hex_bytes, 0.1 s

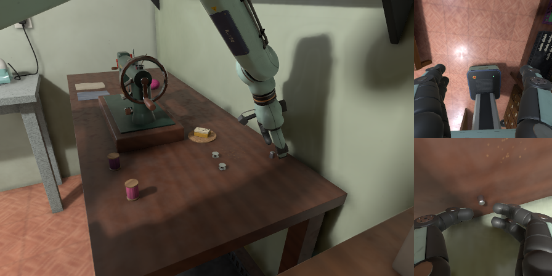R 224 390 704, 35 92 20, -13 -16 98, 35, tips 0 -30 159, 15 28 160, -15 28 160. L -800 213 486, 0 100 0, 81 0 59, 152, tips 0 92 177, 15 -91 178, -15 -91 178. Camera 426, 1 46 89, 100 -3 0

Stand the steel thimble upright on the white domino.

8007FF800800800800C44800800800800800800800800800800800800800800800000800800800800800800800800800
